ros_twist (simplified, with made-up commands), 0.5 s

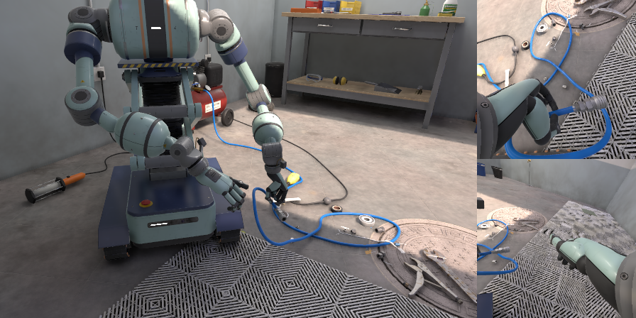R 472 155 317, -21 23 -95, 72 70 1, 0, tips 65 95 80, 23 80 105, 5 84 111, -13 78 106. L 299 373 178, 27 -45 -85, 27 -81 51, 0, tips 13 -37 106, 19 -56 109, 6 -46 62, -10 -43 55. Camera 1337 -37 844, -89 23 -39, 24 97 3

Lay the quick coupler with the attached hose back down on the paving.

right_twist: {linear: {x: 0.000, y: 0.000, z: 0.000}, angular: {x: 0.00, y: 0.00, z: 0.00}}
right_gripper: {position: 0.000}
right_thumb: {thumb_x: 0.000, thumb_y: 0.000, thumb_z: 0.000}
right_index: {index_x: 0.000, index_y: 0.000, index_z: 0.000}
right_middle: {middle_x: 0.000, middle_y: 0.000, middle_z: 0.000}
right_ring: {ring_x: 0.000, ring_y: 0.000, ring_z: 0.000}
left_twist: {linear: {x: -0.013, y: 0.031, z: -0.075}, angular: {x: 0.24, y: -0.05, z: 0.34}}
left_gripper: {position: 0.000}
left_thumb: {thumb_x: 0.000, thumb_y: 0.000, thumb_z: 0.000}
left_index: {index_x: 0.000, index_y: 0.000, index_z: 0.000}
left_middle: {middle_x: 0.000, middle_y: 0.000, middle_z: 0.000}
left_ring: {ring_x: 0.000, ring_y: 0.000, ring_z: 0.000}
